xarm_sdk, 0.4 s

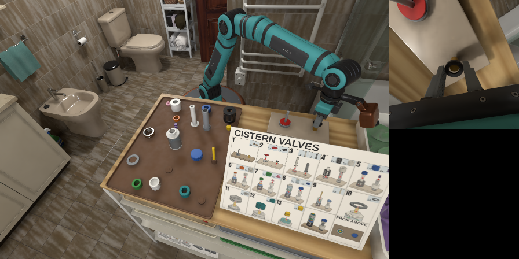R 787 322 71, 0 0 -100, -64 77 0, 32. Base. Camera 1304 -191 737, -67 2 -74, 15 98 -11
arm.set_servo_cartesian([786.9, 321.6, 70.7, -179.9, -0.1, -140.3])
arm.set_gripper_position(251)
base.move(0.0, 0.0, 0.0)

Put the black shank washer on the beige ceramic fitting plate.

arm.set_servo_cartesian([785.5, 322.4, 68.8, -179.9, -0.2, -140.3])
arm.set_gripper_position(167)
base.move(0.1, 0.1, 0.0)
